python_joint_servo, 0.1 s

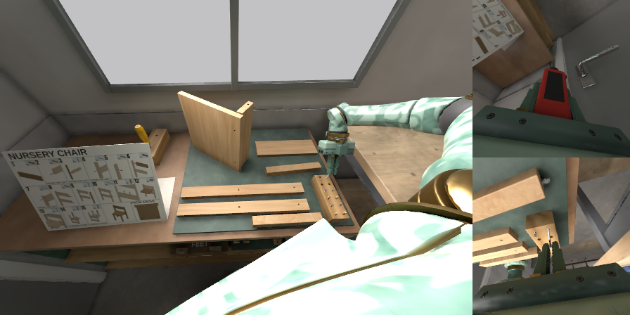R joints 87 79 -115 79 -105 107 -15, 275 -526 103, -51 25 -82, -42 -91 -1, 6. L joints 119 53 -102 20 -122 109 132, 521 676 405, 26 9 -96, -35 94 -1, 42. Torso joints 350. Base. Head -27 50. Camera 130 -34 612, 57 -29 -77, -45 -89 0
right.servo_j([1.515, 1.378, -2.009, 1.376, -1.833, 1.863, -0.259])
right.gripper.move(0.006)
left.servo_j([2.073, 0.932, -1.777, 0.353, -2.132, 1.898, 2.296])
left.gripper.move(0.042)
torso.move(0.350)
base.move(0.000, 0.000, 0.000)
head.move(-0.468, 0.879)

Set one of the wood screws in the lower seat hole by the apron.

right.servo_j([1.602, 1.438, -1.979, 1.512, -1.948, 1.959, -0.182])
right.gripper.move(0.004)
left.servo_j([2.075, 0.933, -1.778, 0.355, -2.133, 1.900, 2.295])
left.gripper.move(0.032)
